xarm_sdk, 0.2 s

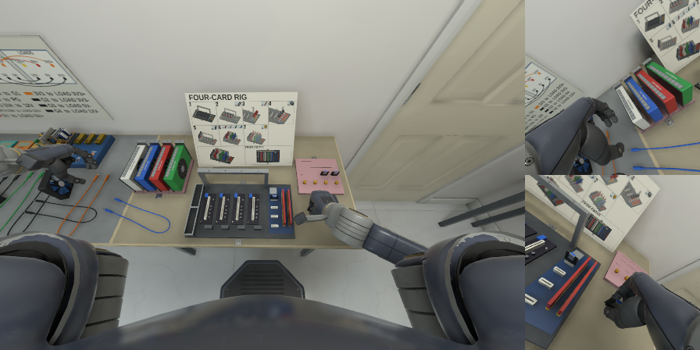R 328 -173 61, 1 3 -100, 100 -2 1, 0, tips 17 41 124, 17 53 126, 7 45 63, -10 43 56, -20 37 57. L 390 531 208, 0 0 -100, -100 0 0, 37, tips 15 -21 124, 24 -73 125, 7 -73 125, -10 -40 66, -22 -39 60. Base. Head 0 57. Camera 101 1 647, 54 0 -84, 0 -100 0
right.set_servo_cartesian([328.1, -173.3, 60.8, 179.4, -1.8, 88.9])
right.set_gripper_position(0)
right.move_thumb(17.0, 40.9, 124.2)
right.move_index(16.5, 53.2, 125.6)
right.move_middle(6.7, 44.7, 62.9)
right.move_ring(-9.7, 42.6, 56.1)
right.move_little(-20.5, 37.1, 57.2)
left.set_servo_cartesian([390.5, 531.2, 208.2, 179.8, 0.1, -89.9])
left.set_gripper_position(325)
left.move_thumb(14.7, -21.2, 124.4)
left.move_index(23.9, -72.8, 125.3)
left.move_middle(6.6, -73.0, 125.2)
left.move_ring(-9.9, -39.8, 65.8)
left.move_little(-21.6, -38.8, 59.8)
base.move(0.0, 0.0, 0.0)
head.move(-0.1, 57.3)

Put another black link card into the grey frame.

right.set_servo_cartesian([323.6, -196.7, 38.5, 180.1, -2.1, 89.3])
right.move_thumb(17.7, 49.8, 121.1)
right.move_index(17.6, 46.6, 123.3)
right.move_middle(6.7, 44.6, 63.1)
right.move_ring(-9.9, 42.0, 56.5)
right.move_little(-20.3, 37.9, 56.7)
left.set_servo_cartesian([390.8, 531.2, 208.0, 179.8, 0.2, -89.9])
left.set_gripper_position(326)
left.move_thumb(14.9, -21.1, 124.4)
left.move_index(23.9, -72.9, 125.3)
left.move_middle(6.5, -73.1, 125.2)
left.move_ring(-9.9, -39.8, 65.7)
left.move_little(-21.3, -38.7, 59.8)
base.move(0.0, 0.2, 0.0)
head.move(-0.2, 57.2)
